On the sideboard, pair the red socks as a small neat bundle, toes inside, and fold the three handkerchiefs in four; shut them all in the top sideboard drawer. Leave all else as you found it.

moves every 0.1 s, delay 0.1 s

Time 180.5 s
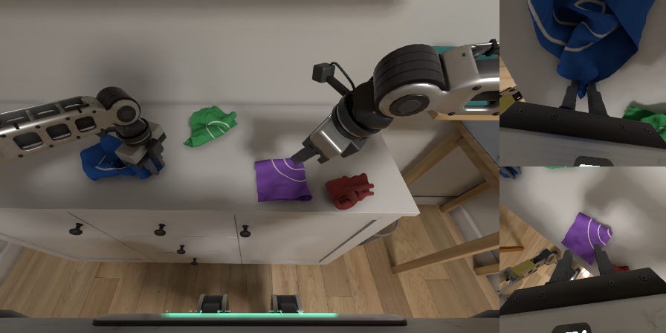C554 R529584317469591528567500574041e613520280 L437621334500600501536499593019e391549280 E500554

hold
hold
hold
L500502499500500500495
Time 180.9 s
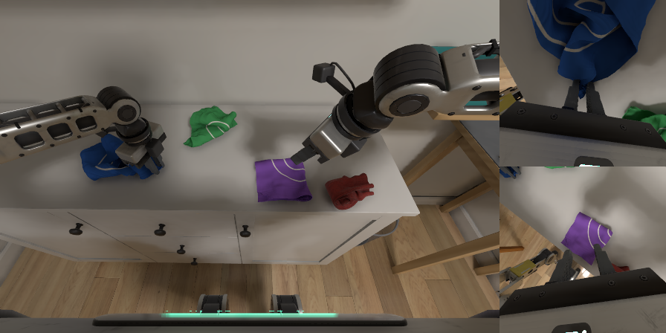C554 R529584317469591528567500574041e613520280 L437621334500600500536500593014e391549280 E500554

hold
hold
hold
L500502500500500499497
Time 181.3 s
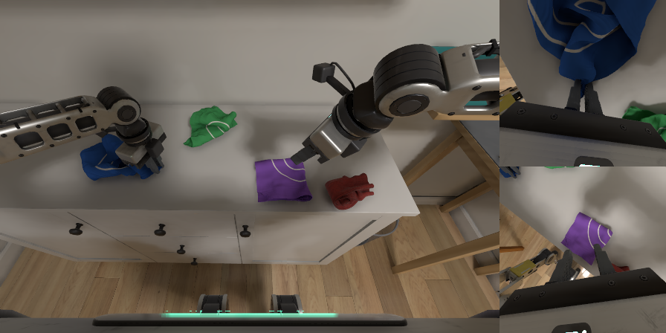C554 R529584317469591528567500574041e613520280 L437621334500600500536500593009e391549280 E500554

hold
L500502499500500500504
hold
L500502499499500500495
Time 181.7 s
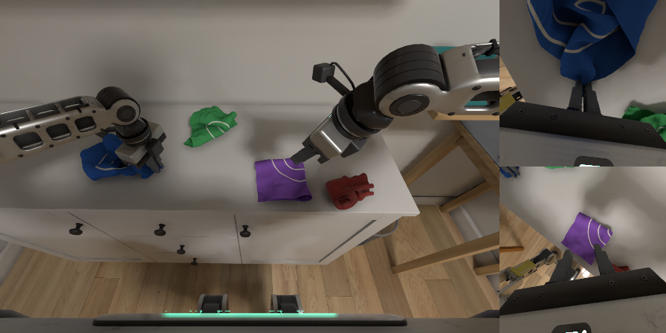C554 R529584317469591528567500574041e613520280 L437621334500600501536499593005e391549280 E500554

hold
L500502500500500500500
hold
hold
hold
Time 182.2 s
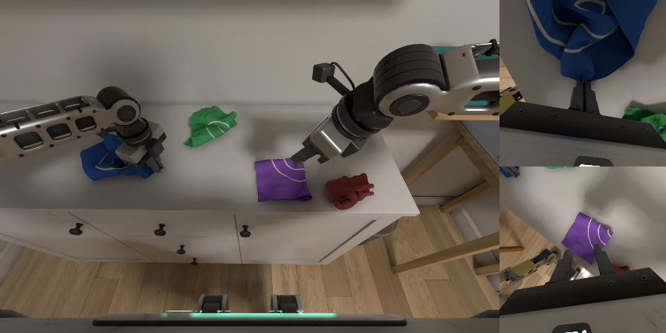C554 R529584317469591528567500574041e613520280 L437621334500600500536500593002e391549280 E500554

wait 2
L500491499500503500500
L501479499500506500500
L501472500500506500500
L501472500500506500500
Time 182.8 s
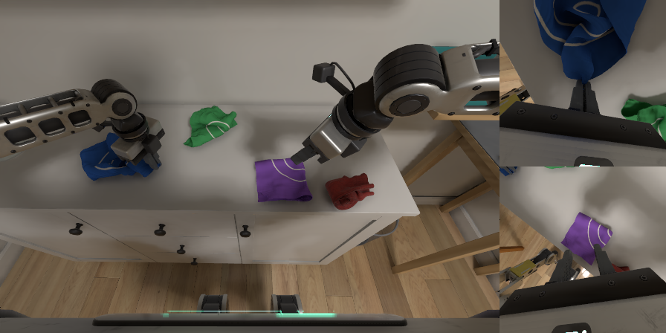C554 R529584317469591528567500574041e613520280 L437615334500600501541499591002e390548280 E500554

L502473499499507500500
L502474499500508500500
L504474499501510501500
L506475497502512502500
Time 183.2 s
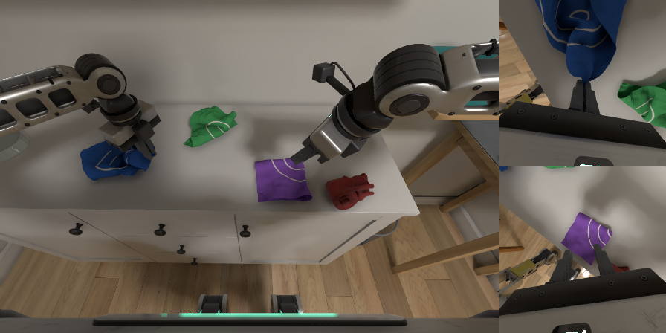C554 R529584317469591528567500574041e613520280 L438603333500600501551499586002e389544280 E500554

L507475497502514502500
L507475496502515502500
L507475496502514502500e500487503
L507475497502514502500
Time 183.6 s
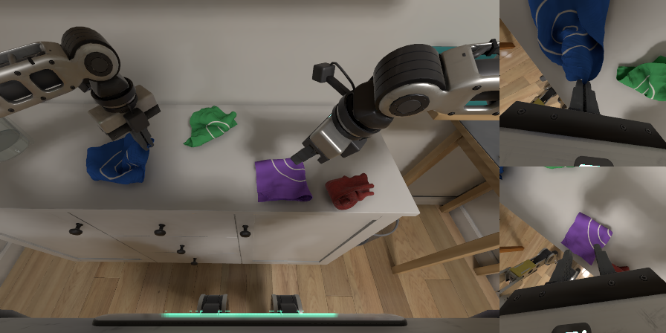C554 R529584317469591528567500574041e613520280 L441593332497600504567498574002e389540281 E500554

L507475497502514502500
L508475496502515502500
L508475496502515502500
L507475497502514503500
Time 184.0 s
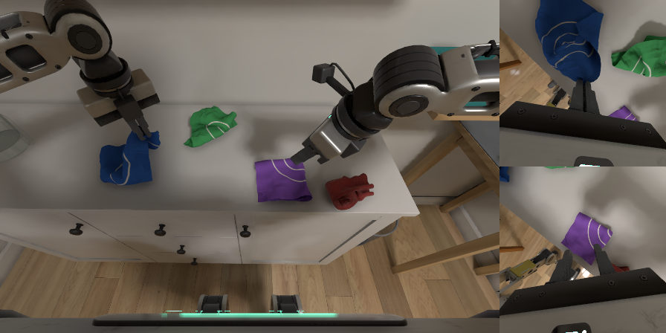C554 R529584317469591528567500574041e613520280 L444582330496600508582499558002e389535282 E500554

L507475497502514503500
L508475497503515502500
L508473496504515501500
L509471496505516501500
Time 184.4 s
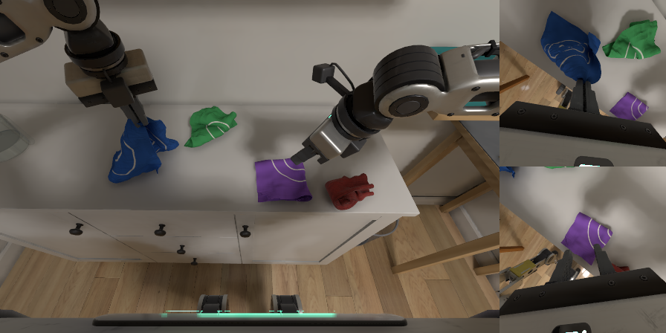C554 R529584317469591528567500574041e613520280 L447571329495599514592500539002e390531284 E500554

L509470496505516501500
L509470497505516501500
L509470497505516500500
L510470497506517500500e501486500
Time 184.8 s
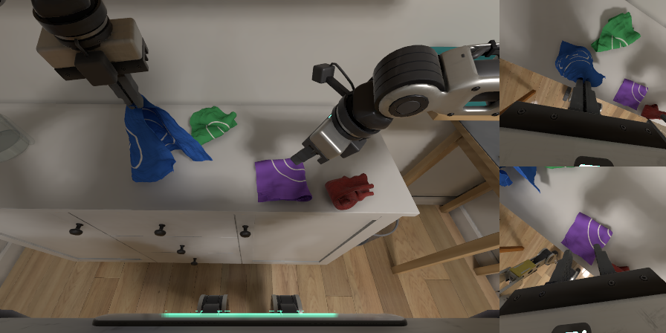C554 R529584317469591528567500574041e613520280 L451558327498597522599499516002e390527284 E500554

L509470496506517501500e500485499
L509470496506516501500
L509470496505516500500
L509472497505515500500
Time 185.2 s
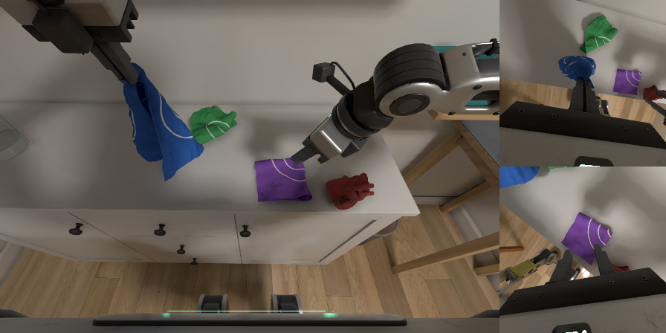C554 R529584317469591528567500574041e613520280 L455545325504595531600499491002e391521284 E500554

L505483498503509500500
L502494499501503500500
hold
hold
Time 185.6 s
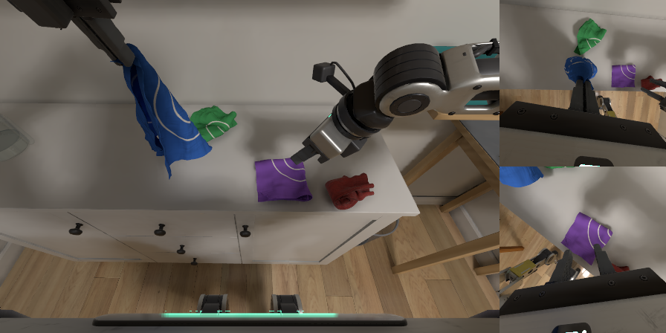C554 R529584317469591528567500574041e613520280 L457538325507594533598500480002e391518285 E500554

hold
hold
hold
hold
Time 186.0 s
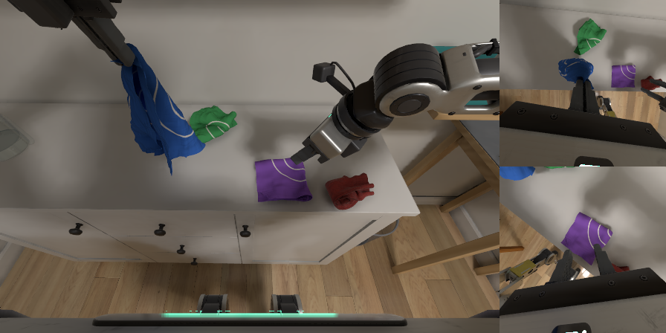C554 R529584317469591528567500574041e613520280 L457538325507594534598499480002e391518285 E500554

hold
hold
hold
hold
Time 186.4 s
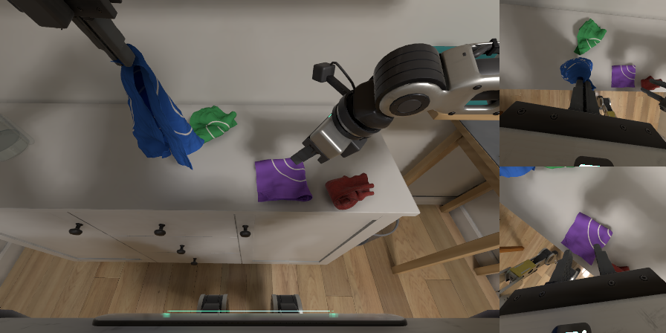C554 R529584317469591528567500574041e613520280 L457538325507594534598499480002e391518285 E500554

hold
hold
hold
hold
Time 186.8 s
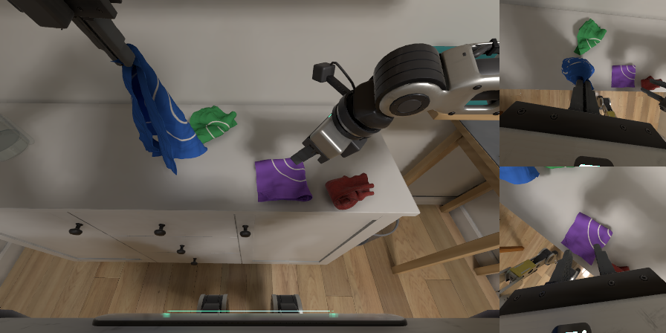C554 R529584317469591528567500574041e613520280 L457539325507594533598499480002e391518285 E500554

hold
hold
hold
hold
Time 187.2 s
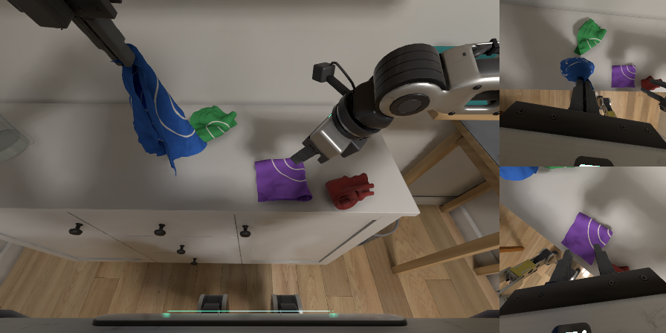C554 R529584317469591528567500574041e613520280 L457539325507594534598499480002e391518285 E500554

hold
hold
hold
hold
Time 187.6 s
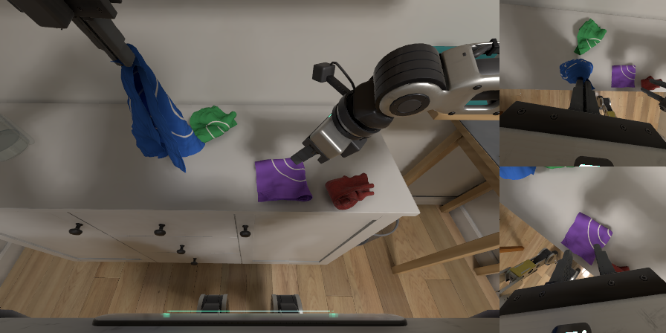C554 R529584317469591528567500574041e613520280 L457538325507594534598499480002e391518285 E500554

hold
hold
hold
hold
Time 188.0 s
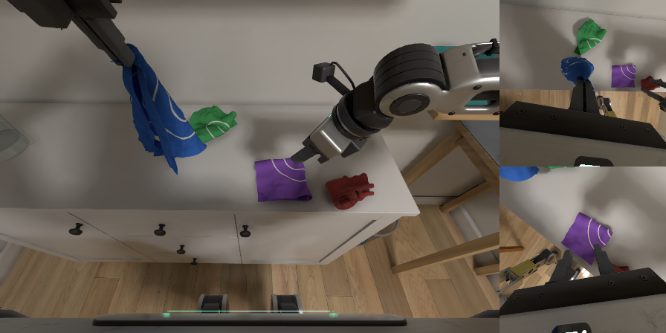C554 R529584317469591528567500574041e613520280 L457538325507594534598499480002e391518285 E500554

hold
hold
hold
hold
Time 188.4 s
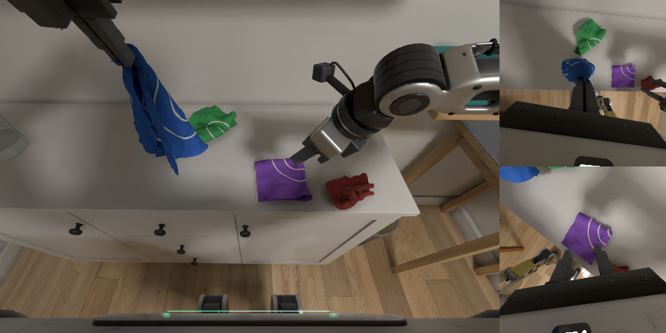C554 R529584317469591528567500574041e613520280 L457538325507594534598499480002e391518285 E500554

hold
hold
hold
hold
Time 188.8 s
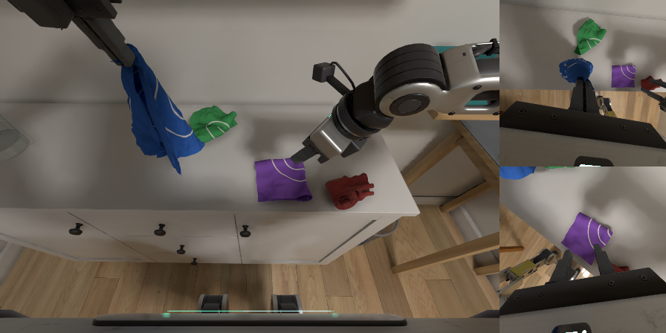C554 R529584317469591528567500574041e613520280 L457539325507594534598499480002e391518285 E500554

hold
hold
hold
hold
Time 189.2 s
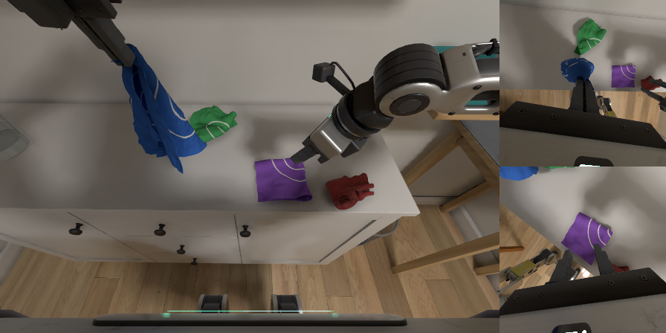C554 R529584317469591528567500574041e613520280 L457538325507594534598499480002e391518285 E500554

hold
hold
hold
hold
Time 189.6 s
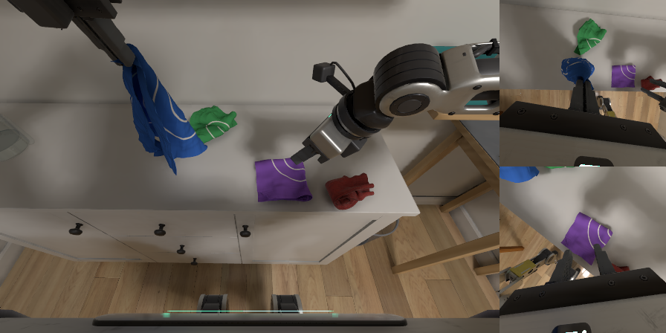C554 R529584317469591528567500574041e613520280 L457538325507594534598499480002e391518285 E500554

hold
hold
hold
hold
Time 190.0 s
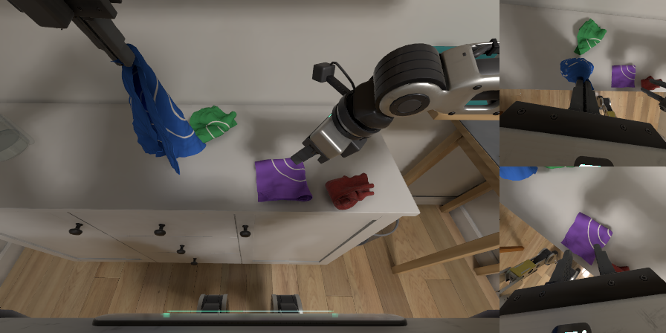C554 R529584317469591528567500574041e613520280 L457538325507594534598499480002e391518285 E500554

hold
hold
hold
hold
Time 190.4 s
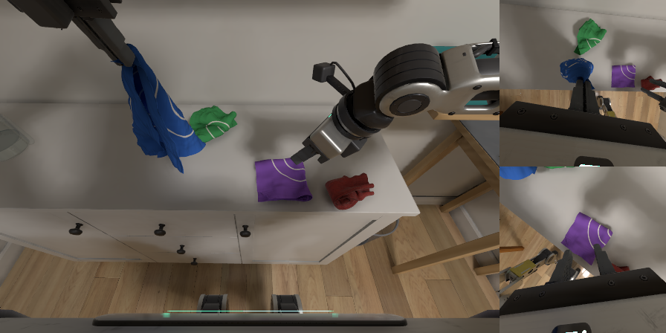C554 R529584317469591528567500574041e613520280 L457539325507594534598499480002e391518285 E500554

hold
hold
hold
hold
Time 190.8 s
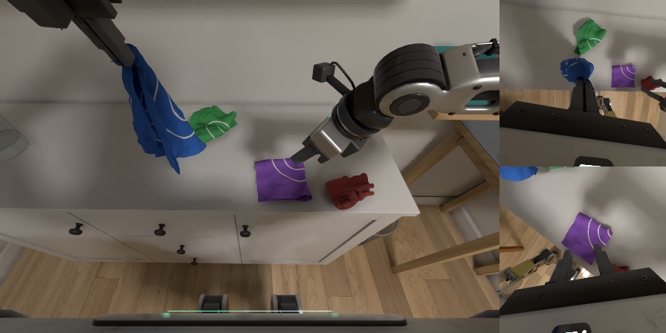C554 R529584317469591528567500574041e613520280 L457539325507594534598499480002e391518285 E500554

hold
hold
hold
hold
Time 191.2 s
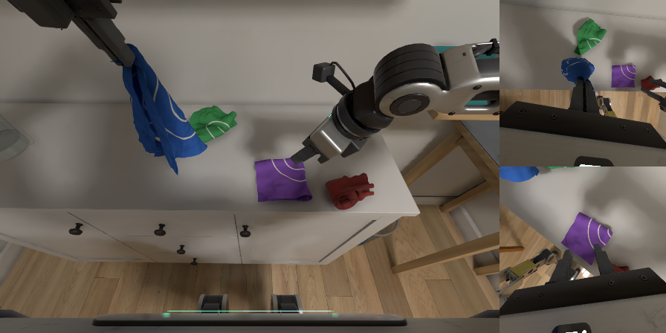C554 R529584317469591528567500574041e613520280 L457539325507594534598499480002e391518285 E500554

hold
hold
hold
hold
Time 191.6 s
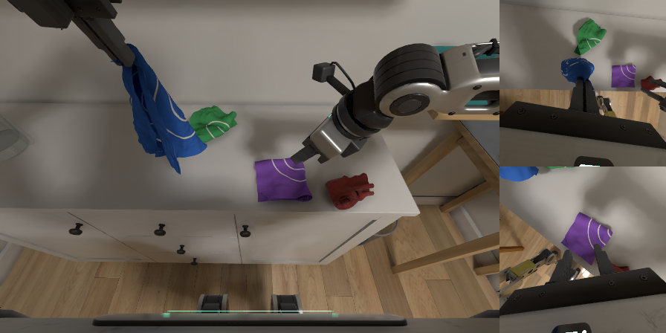C554 R529584317469591528567500574041e613520280 L457539325507594534598499480002e391518285 E500554

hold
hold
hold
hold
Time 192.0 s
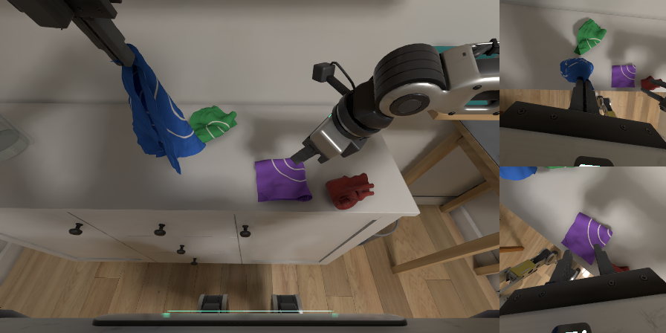C554 R529584317469591528567500574041e613520280 L457539325507594534598499480002e391518285 E500554

R495501501502497503500 L500501500500496500500e500494499
R491502501503495506500 L500502500500492500500e501488498
R489503501504495508500 L500502500500490500500
R488503501504495508500 L500502500500489500500
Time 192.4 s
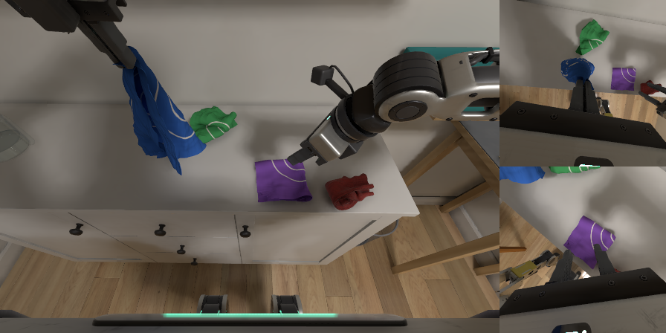C554 R527585318462588529563502577041e614521280 L457539325504594534599500488002e391516284 E500554

R488503502504494508500 L500502500500489500500
R489503502504494508500 L500502500500490500500e504493502
R489503501504494508500 L500502500500490500500
R488503501504495507500 L500502500500489500500e503490500
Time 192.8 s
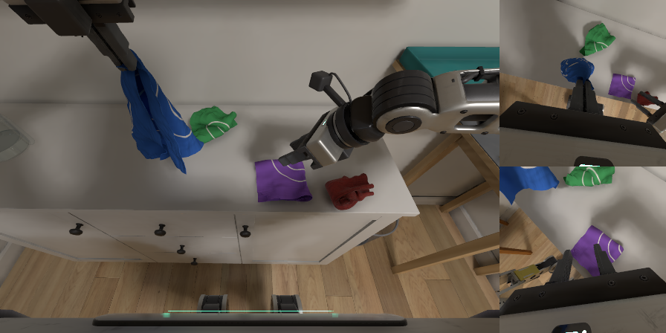C554 R521586318450581530556504583041e615525278 L457540325499594534600500504002e393514285 E500554

R488503501504495507500 L500502500500489500500e503488499
R488503501504494508500 L500501500500489500500
R489503501504494508500 L500502500500489500500
R489503502503495508500 L500502500500489500500e505492502
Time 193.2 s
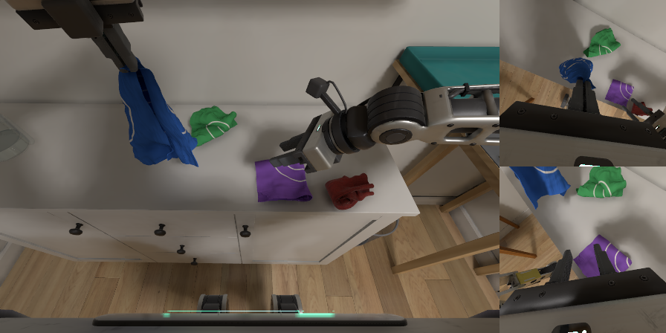C554 R516587319439573530549505587041e615528278 L457541325494594533598500520002e394510285 E500554

R489503501503495508500 L500502500500489500500e503488499
R489503501504494508503 L500502500500489500500
R489503501504494507500 L500502500500490500500
R488503502504495507500e496503505 L500502500500490500500
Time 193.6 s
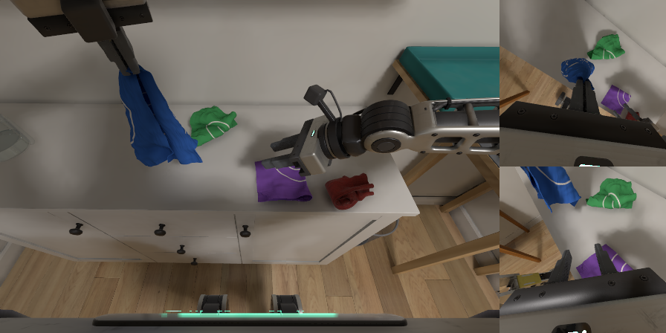C554 R511588320428564528541505591044e615531279 L457542325488594532593500536002e396507286 E500554

R488503502504495508500 L500502500500489500500e505491501
R488503501504494508500 L500502500500489500500e505487499
R488503500503494508500 L500502500500489500500
R488503501503494508500e483479519 L500502500500489500500e503498503
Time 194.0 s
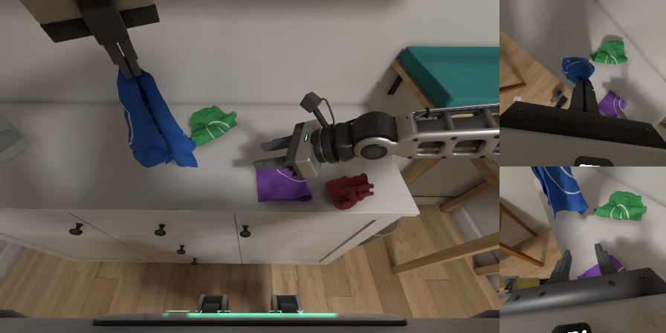C554 R506590320419553525532504595044e613532281 L457543325483594530587500550002e398504286 E500554

R489503503504495507500e476471523 L500502500500490500500e505492501
R490502503504495507500e477479520 L500502500500490500500e506486498
R489502501504494508500e483494514 L500502500500489500500
R490503501504495507500e489505509 L500502500500490500500
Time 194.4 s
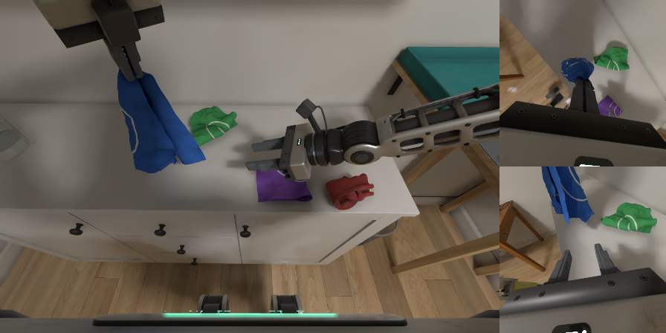C554 R502591321412543522524501597044e604523290 L457544325479594527578500563002e400500287 E500554

R493502500502497504500e495508504 L500501500500494500500
R497500500
hold
hold
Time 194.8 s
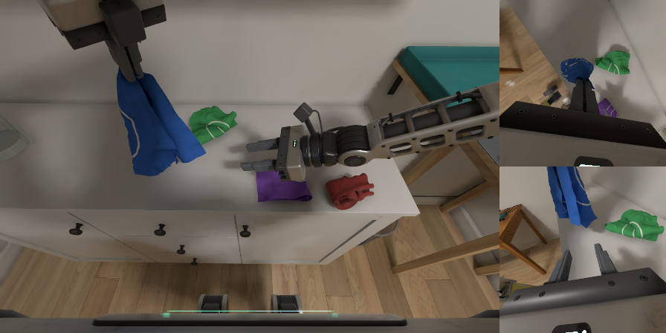C554 R499591321409538519521500598044e601525292 L457544325477594525573500569002e402499287 E500554

hold
hold
L500500500500499500500
hold
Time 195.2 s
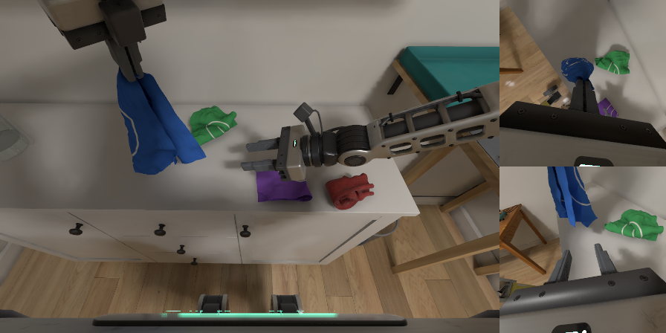C554 R499591321409538519521500598044e601525292 L457544325477594525573500568002e402499287 E500554

hold
hold
hold
hold
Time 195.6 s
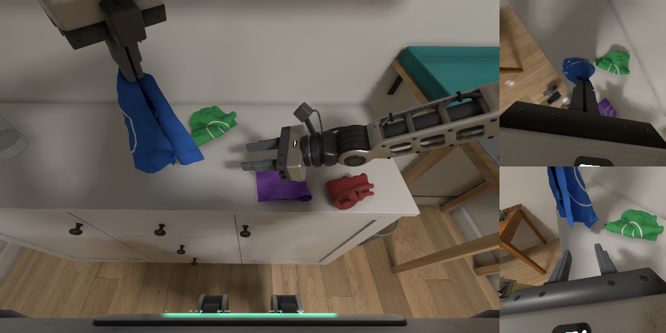C554 R499591321409538519521500598044e601525292 L457544325477594525572500569002e402499287 E500554

hold
hold
hold
hold
hold
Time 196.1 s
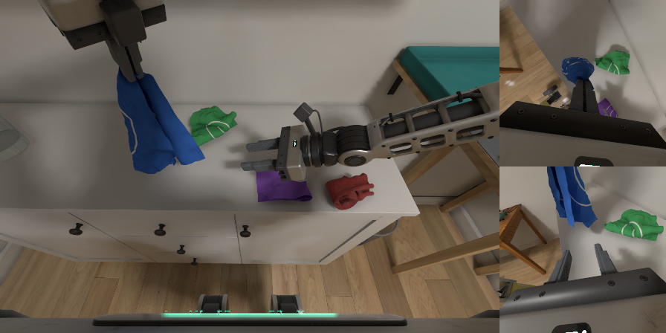C554 R499591321409538519521500598044e601525292 L457544325477594525572500569002e402499287 E500554

hold
hold
hold
hold
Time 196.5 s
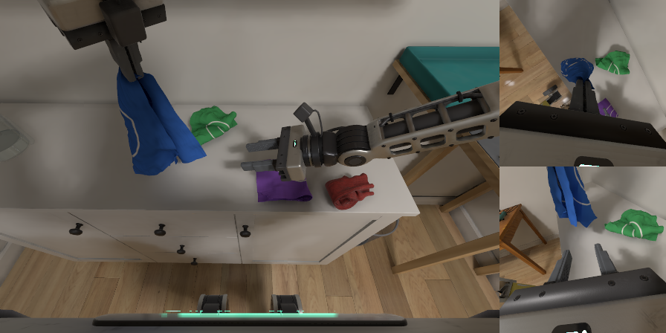C554 R499591321409538519521500598044e601525292 L457544325477594525572500569002e402499287 E500554

R498500500500499500500
R490499500500496502500
R480498502500494503497e483500512
R475497502500493503500e480503513
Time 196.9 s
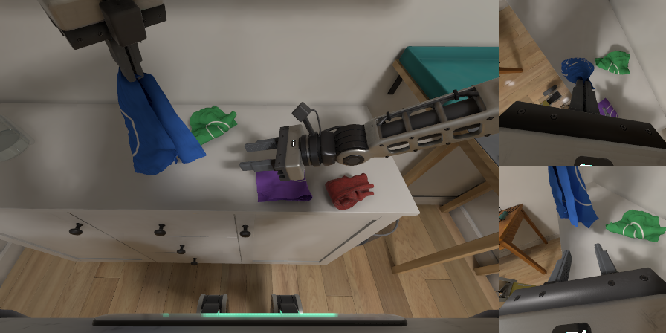C554 R497591321409537517518500598044e599524294 L457544325477594525572500569002e402499287 E500554

R474497502501492503500e478504513
R475498502501492503500e475503513
R476498502500493503500e475502512
R478499502500495502500e480504509
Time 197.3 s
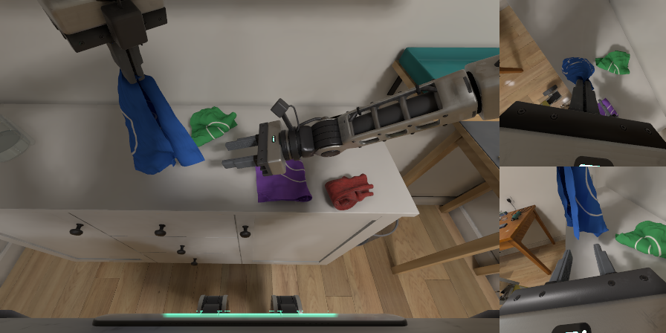C554 R487591322406532506507500600041e589526299 L457545325477594525572500569002e402499287 E500554

R481501501500497501496e486505506
R483503500e486506506
R484502500500499500500
R483502500
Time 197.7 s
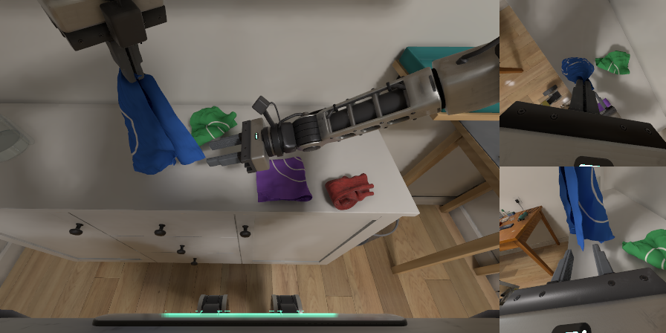C554 R478591323405531501502500600037e582527303 L457544325477594525572500569002e402499287 E500554

R484503500500499500500
R490502500
hold
hold
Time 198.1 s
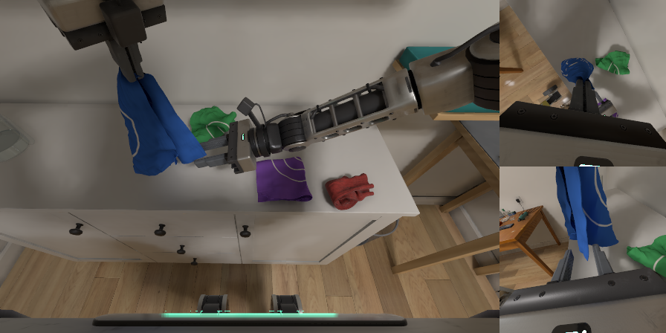C554 R472592323405531500500500600037e577529304 L457544325477594525572500569002e402499287 E500554

hold
hold
hold
hold
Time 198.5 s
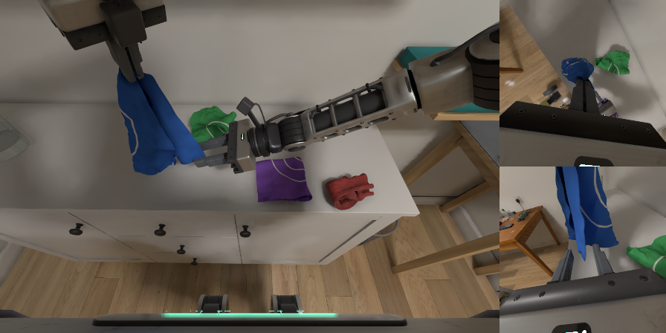C554 R472592323405531500500500600037e577529304 L457544325477594525572500569002e402499287 E500554

hold
hold
R500500500500500500481
hold
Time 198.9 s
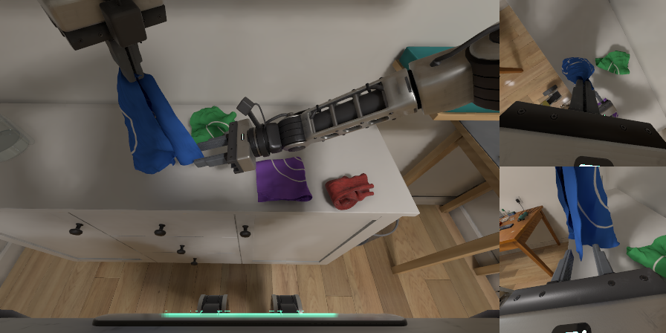C554 R472592323405531500500500600037e577529304 L457544325477594525572500569002e402499287 E500554

hold
hold
R500500500500500500482
hold
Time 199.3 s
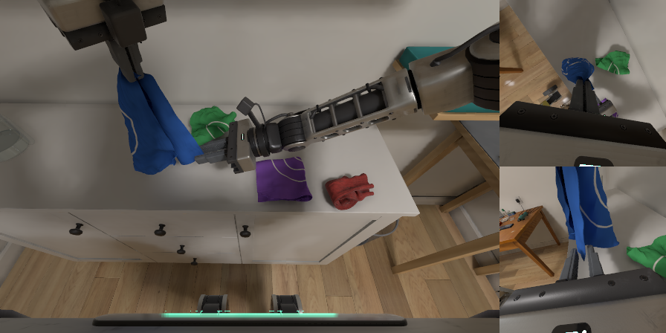C554 R472592323405531500500500600018e577529304 L457544325477594525572500569002e402499287 E500554

hold
hold
hold
hold
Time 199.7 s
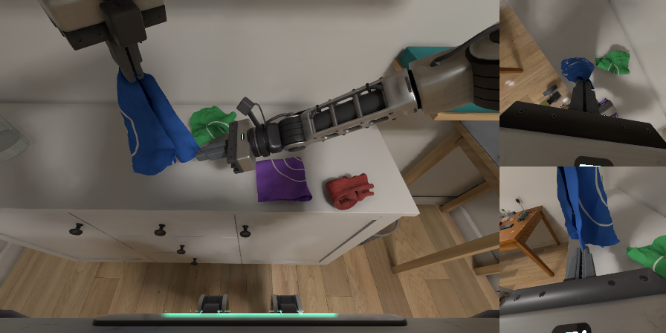C554 R472592323405531500500500600002e577529304 L457544325477594525572500569002e402499287 E500554

hold
hold
hold
hold
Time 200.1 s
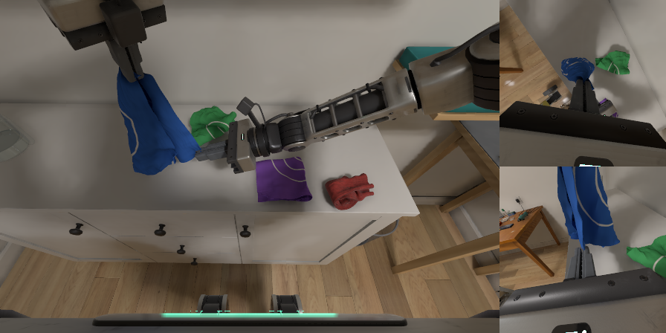C554 R472592323405531500500500600002e577529304 L457544325477594525572500569002e402499287 E500554

Re506505498
Re511515496
Re512519495
Re510518495
